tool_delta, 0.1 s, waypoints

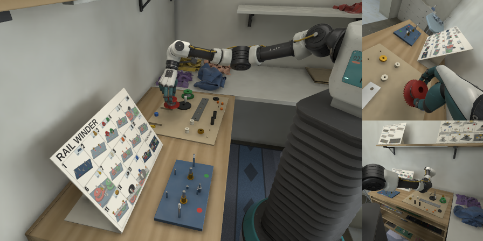R -46 512 1000, 0 100 0, -31 0 -95, 43, tips 15 16 124, 24 74 125, 5 74 125, -10 41 57, -22 41 51. Base. Camera 642, 0 54 84, 100 0 0

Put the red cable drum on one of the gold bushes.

R519543499500500499486t503532492i498483496m500484495r500502499l500501500 B500500500
